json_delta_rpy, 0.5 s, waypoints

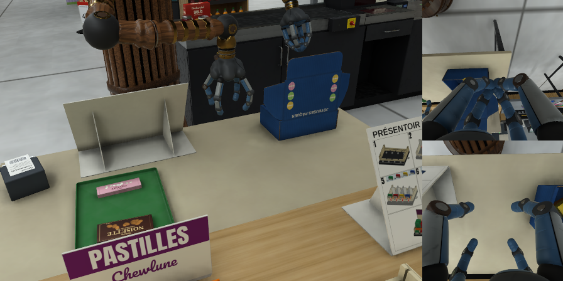R 564 -87 158, 0 0 -100, 94 33 0, 116, tips 0 -68 179, 68 0 179, 0 68 179, -68 0 179. L 518 437 239, 41 -16 -90, -25 92 -28, 4, tips 0 15 175, 7 3 175, -1 -8 175, -8 4 174. Base. Camera 1477 -1027 735, -64 59 -49, 70 72 -5

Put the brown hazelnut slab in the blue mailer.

{"right": {"position": {"x": 70.7, "y": -98.9, "z": 11.0}, "rotation": {"roll": -0.1, "pitch": 0.1, "yaw": -0.5}, "grip": 0.60, "thumb": {"thumb_x": 0.0, "thumb_y": -0.2, "thumb_z": 0.0}, "index": {"index_x": 0.4, "index_y": 0.0, "index_z": 0.0}, "middle": {"middle_x": 0.2, "middle_y": 0.1, "middle_z": 0.0}, "ring": {"ring_x": -0.4, "ring_y": 0.0, "ring_z": 0.0}}, "left": {"position": {"x": 0.2, "y": 0.2, "z": -0.1}, "rotation": {"roll": 0.1, "pitch": 0.0, "yaw": 0.0}, "grip": 0.00, "thumb": {"thumb_x": 0.0, "thumb_y": 1.6, "thumb_z": 0.1}, "index": {"index_x": 0.2, "index_y": 0.4, "index_z": -0.4}, "middle": {"middle_x": 1.0, "middle_y": 0.2, "middle_z": -0.3}, "ring": {"ring_x": -0.7, "ring_y": -2.2, "ring_z": 0.2}}}
